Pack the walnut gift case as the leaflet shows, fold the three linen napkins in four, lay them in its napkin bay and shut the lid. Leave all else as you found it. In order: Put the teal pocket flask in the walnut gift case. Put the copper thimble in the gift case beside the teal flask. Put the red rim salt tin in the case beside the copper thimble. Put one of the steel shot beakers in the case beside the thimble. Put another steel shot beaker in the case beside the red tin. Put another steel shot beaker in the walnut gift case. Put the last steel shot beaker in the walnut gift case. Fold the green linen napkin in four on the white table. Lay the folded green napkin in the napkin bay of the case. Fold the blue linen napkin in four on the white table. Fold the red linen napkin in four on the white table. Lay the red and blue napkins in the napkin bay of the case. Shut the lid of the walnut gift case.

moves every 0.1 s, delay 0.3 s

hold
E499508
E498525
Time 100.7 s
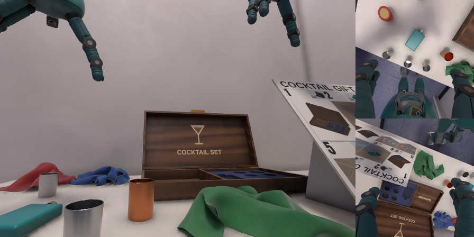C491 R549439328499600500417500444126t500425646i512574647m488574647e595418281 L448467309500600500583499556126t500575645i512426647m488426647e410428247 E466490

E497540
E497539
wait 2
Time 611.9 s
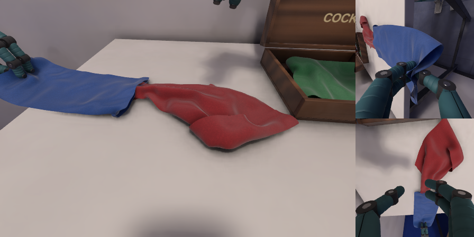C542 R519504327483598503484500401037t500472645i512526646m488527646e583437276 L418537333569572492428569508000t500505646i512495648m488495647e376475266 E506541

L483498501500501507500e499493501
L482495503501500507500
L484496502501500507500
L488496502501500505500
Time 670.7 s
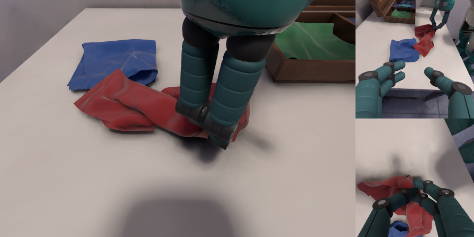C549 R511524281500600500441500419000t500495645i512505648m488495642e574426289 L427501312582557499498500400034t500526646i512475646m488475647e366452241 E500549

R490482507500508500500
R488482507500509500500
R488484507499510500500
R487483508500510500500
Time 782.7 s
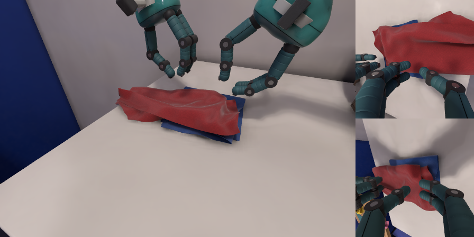C536 R527530324457588521577548458015t500483645i512516647m488516647e586447254 L503529335535592480421540546016t500517646i512484647m488484646e417483312 E526535

R499508502e497505503 L502511500
R500509501 L501510500
R500510500 L500512500500499500500
R500508500 L500510501
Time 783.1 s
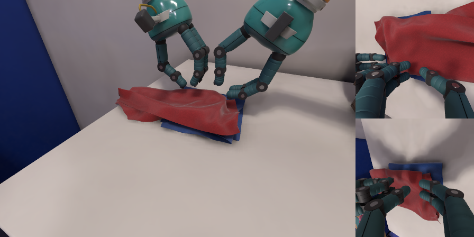C536 R526533326458588521579547460015t500483645i512516647m488516647e583449256 L507534334538591481419542541016t500517646i512484647m488484646e419486312 E526535

R500508500 L500510500
R499508500 L500509500
R499506500 L500507500
R500504500
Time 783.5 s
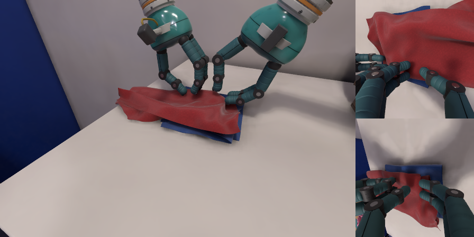C536 R526537326458588521579547460015t500483645i512516647m488516647e583452257 L508539334538591481419542540016t500517646i512484647m488484646e419488311 E526535

L500503499
hold
Lt500503501
hold
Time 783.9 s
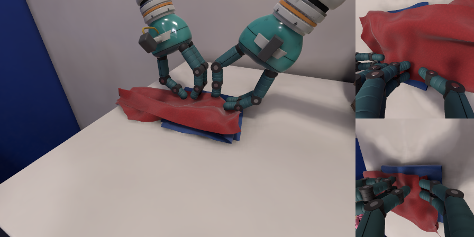C536 R526540326458588521579547460015t500483645i512516647m488516646e583453257 L508541335538591482419542540014t500515645i512484647m488484646e419489311 E526535

R500500500499500498500 Lt500504501
R500501501498500496500 Lt500504502
R500501501498500495500 Lt500505502
R499502500498500495500
R499502500498500495500 Lt500505502
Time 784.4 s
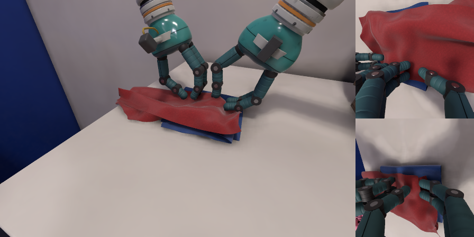C536 R526540326460590520580544460015t500483645i512516647m488516646e581453258 L508541335538591482419542540014t500515645i512484647m488484646e419489311 E526535

R500502501498500495500 Lt500506502
R501500500498500497500
R503500499
R504500499 Lt500506502
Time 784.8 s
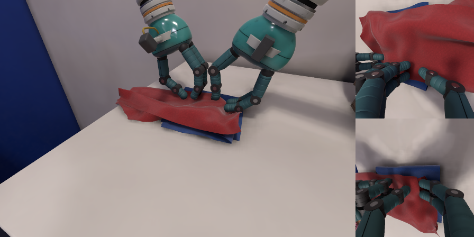C536 R526541326467593517583537459015t500483645i512516647m488516646e577451260 L508541335538591482419542540014t500516645i512484647m488484646e419489311 E526535

R503500499
R503500499 Lt500507502
R503500499
R503500499 Lt500507503
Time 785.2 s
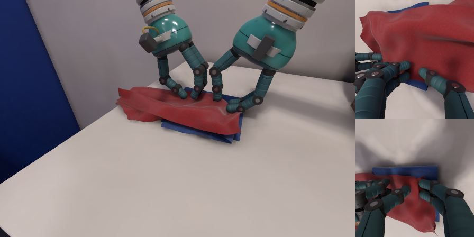C536 R527541326468593516583536458015t500483645i512516647m488516646e577451259 L508541335538591482419542540015t500516645i512484647m488484646e419489311 E526535

R503500499
R503500499
R503500499
R504500499
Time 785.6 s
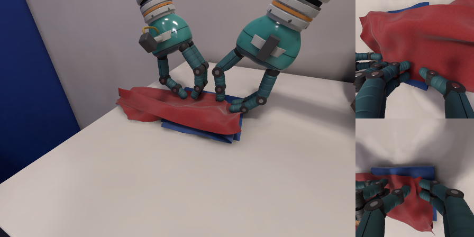C536 R528541325468593516583536458015t500483645i512516647m488516646e579451259 L508540335538591482419542540015t500517645i512484647m488484646e419489311 E526535

R504500499
R504500499 Lt500507502
R503500499
hold
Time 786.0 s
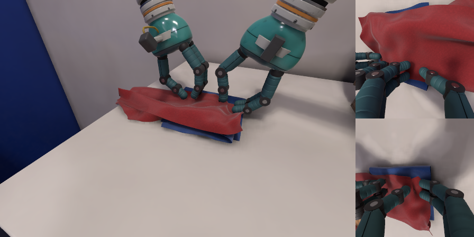C536 R530541325468593516583536458015t500483645i512516647m488516646e580450258 L508540335538591482419542540015t500517646i512484647m488484646e419489311 E526535

hold
R500500500
Lt500507502
R500499500 Lt500511501i500496500m500496500
R500497501 L499501500t500512501
R499494501 L498497500t500513502
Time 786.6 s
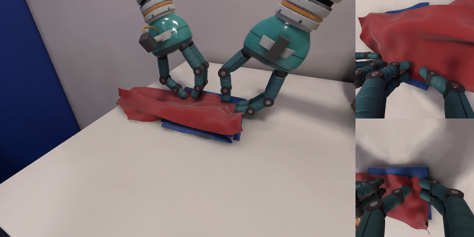C536 R531541324468593516583536458015t500483645i512516647m488516646e581450258 L508540335538591482419542540016t500517646i512484647m488484646e419489311 E526535

R499489501 L497491500t500511502i500498500
R498486501 L496486500
R496485502e496489499 L493483500t500502500
R493486502 L489484499499500499500t500494499
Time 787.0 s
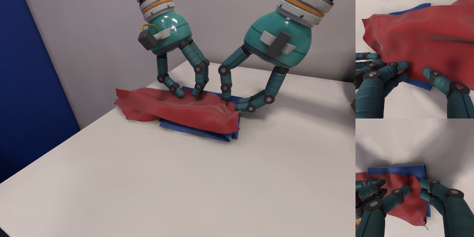C536 R530538324468593516583536458015t500483645i512516647m488516646e581449257 L507539334538591481419542540029t500527647i512481647m488480646e419488311 E526535

R489490504501500501500 L480489497498500498500t500492499
R485495505501500502500 L473494497498500497500t500493499
R483496506501500503500 L470495497498501496500
R483496506501500503500 L470495496498501496500e470492488
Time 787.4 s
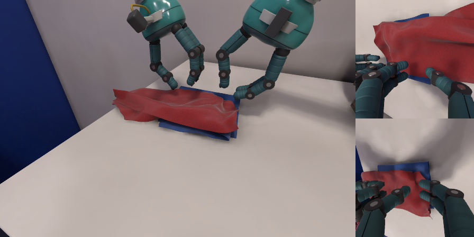C536 R527532325467593517583537458015t500483645i512516647m488516646e579445257 L502532334539590481419544540028t500525646i512480647m488480646e413485310 E526535

R484497506501500502500 L470496496498500497500
R483497506501500502500 L472496496498500497500
R480499507501500503500 L477499496498500497500
R476501509502500503500 L483500497498500497500
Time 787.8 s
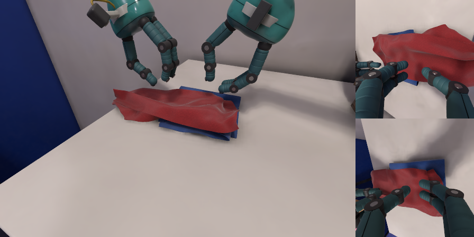C536 R520530328464591518582541459015t500483645i512516647m488516646e575446259 L489530332544587479422549539024t500521646i512480647m488480646e400482305 E526535

R474503509 L488502497
R475503509501500502500 L491503497499500499500
R475503509501500502500e481507506 L492504497499500498500
R475503509502500502500e480507506 L493504497499500498500
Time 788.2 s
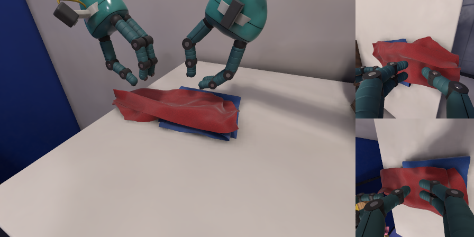C536 R510530332461590520580544460015t500483645i512516647m488516646e569449262 L481530331547585477424553538024t500521646i512480647m488480646e393481301 E526535

R474502509502500502500e480509505 L493504497499500498500
R475503509501500503500e481511505 L493504498
R476505508501500503500e480512505 L493505498499500499500
R478506508 L494506497499500499500
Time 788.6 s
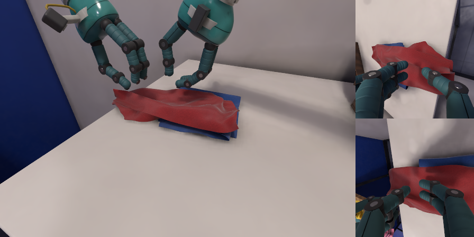C536 R499531336458588521579547461015t500483645i512516647m488516646e561453264 L478531329550583476425555537024t500521646i512480647m488480646e390481298 E526535

R483506506501500501500 L496506499
R490511502 L498510499500500499500
R496511501 L500511500
R498510501 L500509500
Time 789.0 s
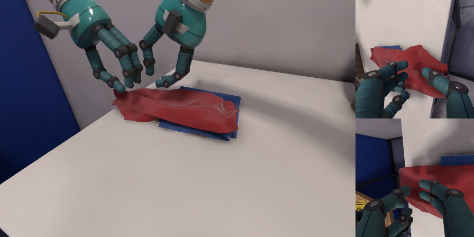C535 R489533339456587523577550461015t500483645i512516647m488516646e550458266 L474533329550582474427557537024t500521646i512480647m488480646e386481298 E526535

R498510501 L500509500
R498510501 L500509500
R498509500 L500508500
R499507500 L500506500
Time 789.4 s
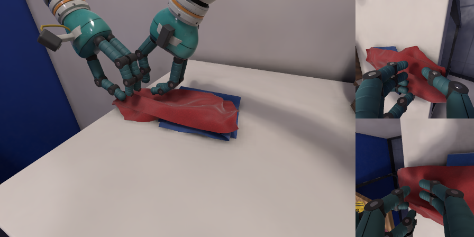C536 R488538339455587522578550461015t500483645i512516647m488516646e550462266 L476538329551582475427557537024t500521646i512480647m488480646e388484296 E526535

hold
hold
L500501500
hold
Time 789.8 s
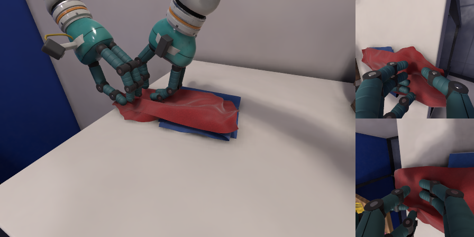C536 R488541339455587522578550461015t500483645i512516647m488516646e550465266 L476540329551582475426557537023t500521645i512480647m488480646e388485296 E526535

hold
Lt500502500
hold
L499501498t500502501
L498501496
L498501496t500502501
L497501496499500500500
L497501496t500503501
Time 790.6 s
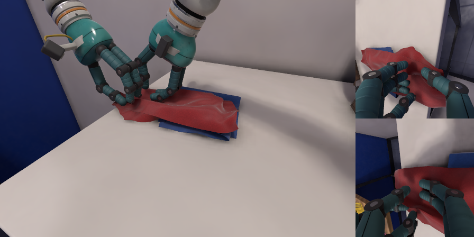C536 R488541339455587522578550461015t500483645i512516647m488516646e550465266 L475540328551582475427557537023t500520645i512480647m488480646e387485295 E526535

L497501496
L497501495t500504501
L497502495
L497502496
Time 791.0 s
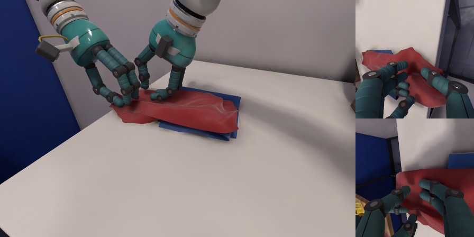C536 R488541339455587522578550461015t500483645i512516647m488516646e550465266 L474540326551582475427557536023t500520645i512480647m488480646e386484295 E526535

L497501496
L497501495t500505502
L497502495
L497502496t500506502
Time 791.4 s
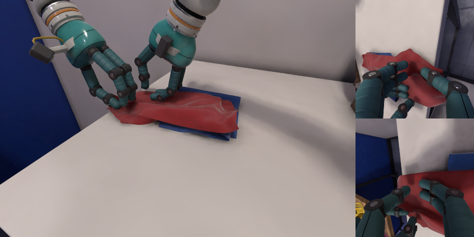C536 R488541339455587522578550461015t500483645i512516647m488516646e550465266 L473540325551582475427557536022t500520645i512480647m488480646e384483293 E526535

L497502496
L497502495
L498502496t500507502
hold
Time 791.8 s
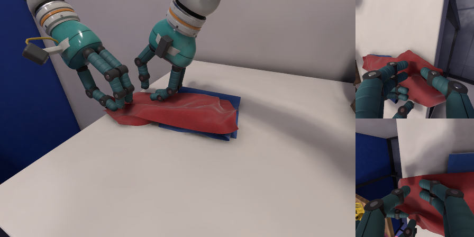C536 R488541339455587522578550461015t500483645i512516647m488516646e550465266 L472540323551582475427557536022t500520645i512480647m488480646e383482292 E526535

L499502499
Lt500507502
Lt500508502
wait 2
R500501500 L500501500
hold
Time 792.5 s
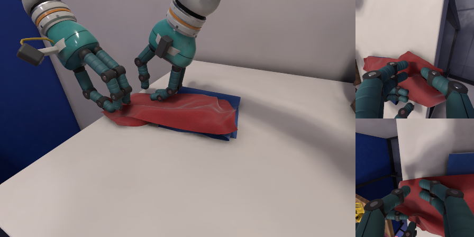C536 R488541339455587522578550461015t500483645i512516647m488516646e549465266 L471540322551582475427557536023t500520645i512480647m488480646e382482292 E526535

L499500500
L499500499t500507501
L498501498
L498502497
L498502496
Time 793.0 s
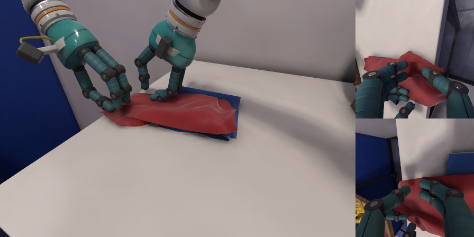C536 R488541339455587522578550461015t500483645i512516647m488516646e550465266 L471540322551582474427557536026t500523646i512480647m488480646e382482292 E526535

L498502496t500504501
L498502496
L498502496
L497502496t500503501
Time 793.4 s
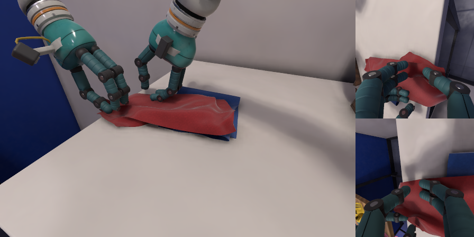C536 R488541339455587522578550462015t500483645i512516647m488516646e550465266 L471540320551582475427557536026t500523645i512480647m488480646e381481291 E526535

L498501497
L499501498t500503502
hold
Lt500502501
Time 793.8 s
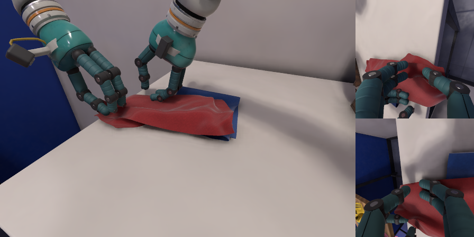C536 R488541339455587522578550461015t500483645i512516647m488516646e550465266 L470540319551582475426557536025t500523645i512480647m488480646e380480290 E526535

hold
R500499500 L500500500
R501496500 L500498500
R502492500 L500494500t500502501
R502489499 L499490501
R503488497 L499488501t500498499e499490501
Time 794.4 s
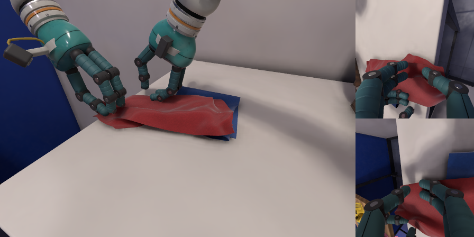C536 R488541339455587522578550462015t500483645i512516647m488516646e550464266 L470539319551582474426557536026t500523646i512480647m488480646e380480290 E526535

R506486496 L500489501500500501500
R512485493500500501500 L501490502501500502500
R519486489 L502492504502499503500t500499500
R524488486501500501500 L503495505502498505500t500499500
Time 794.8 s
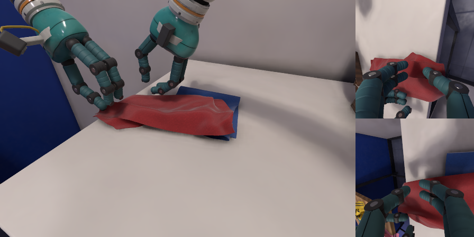C536 R490535338455587522578550461015t500483645i512516647m488516646e553459266 L469535319551582475426557536025t500522646i512480647m488480646e380476290 E526535

R525488484501500502500e530479490 L503496505502498506500
R525488484 L503496505503499505500
R526487484500500501500 L503496505503499505500
R526490483500500501500 L503498504502499505500
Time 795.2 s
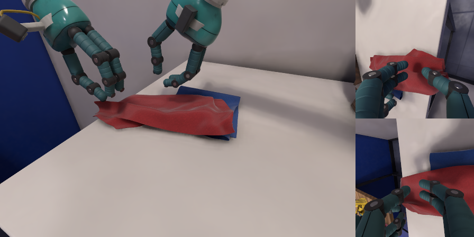C536 R499529333454585524576552462015t500483645i512516647m488516646e566450263 L470532321546586478422551536024t500521646i512480647m488480646e381475292 E526535

R526488485500500502500 L503496505502498505500
R526488485500499502500 L503496505502498506500
R526488484 L503497504503499506500
R525487484500500501500 L503496505503499505500
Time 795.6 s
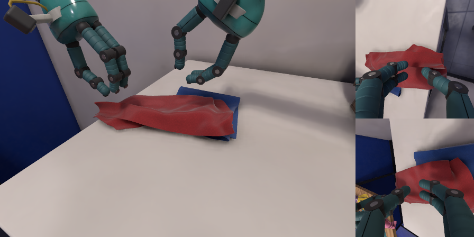C536 R510524326452584525575554462015t500483645i512516647m488516646e578444257 L471531323540590482418544536024t500521646i512480647m488480646e384475295 E526535

R525487485500500501500 L503496505502499505500
R525488485500500501500e523490481 L503497504502499505500
R525489484500500501500e523491480 L503497505502498505500
R524489485501500501500e522493480 L503496505502498505500
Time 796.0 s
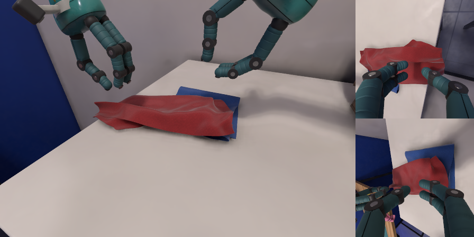C536 R521519319451583525574555463015t500483645i512516647m488516646e590440249 L472529325532594486414535536024t500521646i512480647m488480646e387474298 E526535

R521489487501499501500e518496481 L502496504502499505500
R516492491e513498486 L502498502502500503500
R510495494500500501500e508499491 L501499502501500502500
R505500496
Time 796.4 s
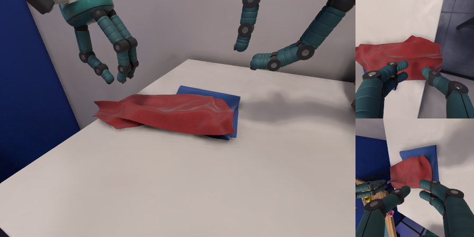C536 R531513313449582526574557464015t500483645i512516647m488516646e599436241 L473527327526596489411528535024t500521646i512480647m488480646e391474300 E526535

hold
L500499500
hold
hold
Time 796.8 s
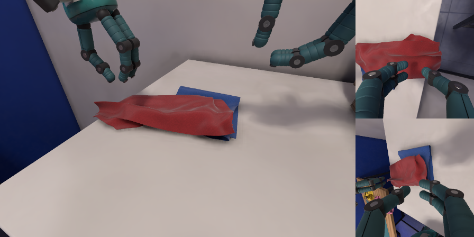C536 R534512311449582526573558464015t500483645i512516647m488516646e601436238 L474527327524597490410526535024t500521646i512480647m488480646e392474301 E526535

L501502500501499501500t500508500i500492500m500492500
L502504501501498502500
L504506501501497504500
L505507502502496505500
L507507502502496505500
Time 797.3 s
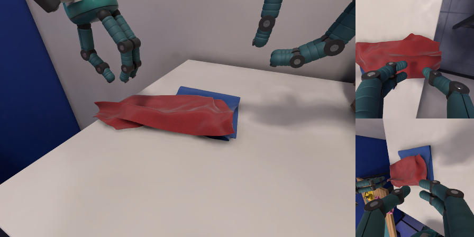C536 R534512311449582526573558464015t500483645i512516647m488516646e601436238 L474528328523597491409524534035t500527646i512475647m488475647e393474302 E526535

L506508502502495505500
L506508502502495506500
L505508502502496506500
L506508502501496505500
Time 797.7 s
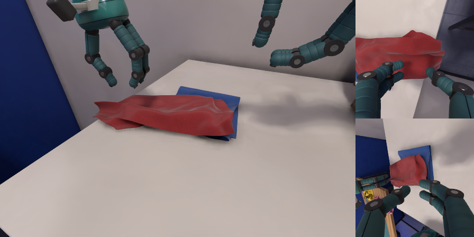C536 R534512311449582526573558464015t500483645i512516647m488516646e601436238 L476531329516599495406517529040t500529646i512472647m488472647e397476304 E526535

L506508502501495505500
L505508502502495505500
L505508501502496505500
L504510501501498504500
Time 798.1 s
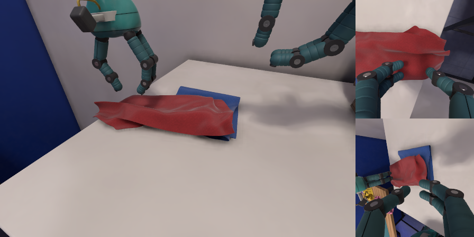C536 R534512311449582526573558464015t500483645i512516647m488516646e601436238 L479535330508600497403508522040t500529646i512472647m488472647e403479307 E526535

L503512501501499502500
L501512500500499501500
L500510500
L500508500
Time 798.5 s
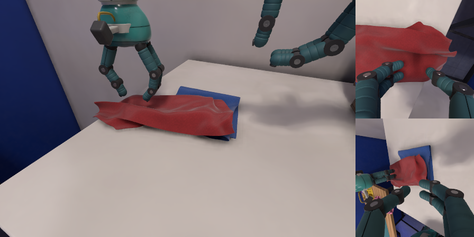C536 R534512311449582526573558464015t500483645i512516647m488516646e601436238 L480539330502600500402502519040t500529646i512472647m488472647e407481309 E526535

L500507500
hold
hold
hold
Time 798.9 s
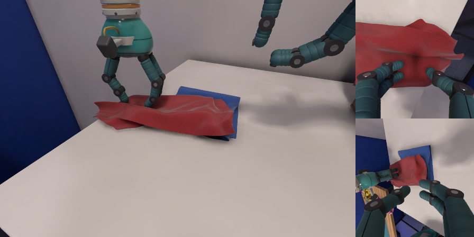C536 R534512311449582526573558464015t500483645i512516647m488516646e601436238 L480543330502600499402502518040t500529646i512472647m488472647e408483308 E526535

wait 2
L500502500
L500502501500501500500
L501502502500502500500
L502502504500503499500
L502502505500503499500
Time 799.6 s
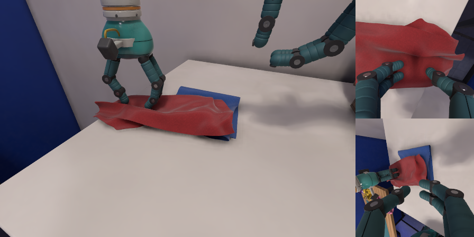C536 R534512311449582526573558464015t500483645i512516647m488516646e601436238 L480543330502600499402502518040t500529645i512472647m488472646e408483309 E526535

L503502506500504500500t500501500
L503502506500505500500
L504502507500505500500
L504502508500505500500
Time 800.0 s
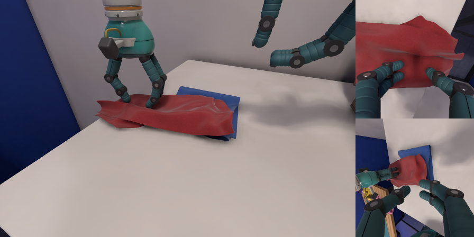C536 R534512311449582526573558464015t500483645i512516647m488516646e601436238 L481543332502600500402502522039t500529645i512472647m488472646e409483309 E526535

L505502508500506500500
L505502508500506499500
L505502508500506499500t500500501
L505502508500506500500
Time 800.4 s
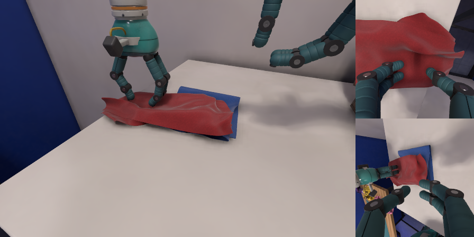C536 R534512311449582526573558464015t500483645i512516647m488516646e601436238 L483543335501600500404502529040t500529645i512472647m488472646e412483310 E526535

L505502507500506500500
L505502507500505500500
L504502506499504500500
L503502505499504499500
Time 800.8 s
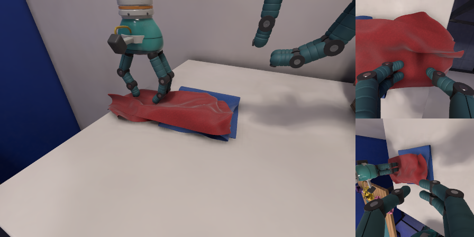C536 R534512311449582526573558464015t500483645i512516647m488516646e601436238 L485543338501600499407502537040t500529646i512472647m488472646e415483311 E526535

L503502504500503499500
L502502502500502500500t500501500
L501502501500502500500
L501502501
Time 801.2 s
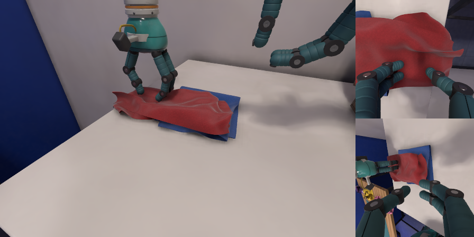C536 R534512311449582526573558464015t500483645i512516647m488516646e601436238 L487543340502600499410502543039t500529646i512472647m488472646e417483312 E526535

hold
hold
L500499500499500498500
L499496500498500497500
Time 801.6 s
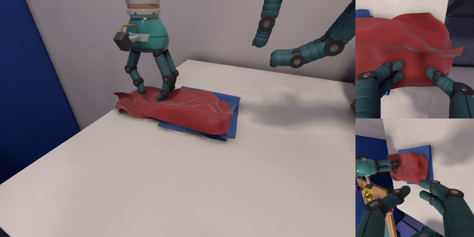C536 R534512311449582526573558464015t500483645i512516647m488516646e601436238 L487543341501600499410501544040t500529646i512472647m488472646e417483312 E526535

L499493500498500496500
L498491499498500496500
L498491498498500496500
L498492498498500495500
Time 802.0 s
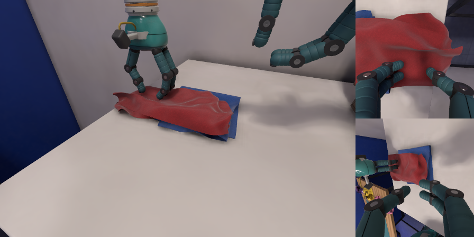C536 R534512311449582526573558464015t500483645i512516647m488516646e601436238 L487541341505600497411506544040t500530646i512472647m488472646e416483311 E526535

L498494498497500495500
L497496496497500495500
L497496495497500494500
L497496495497500494500
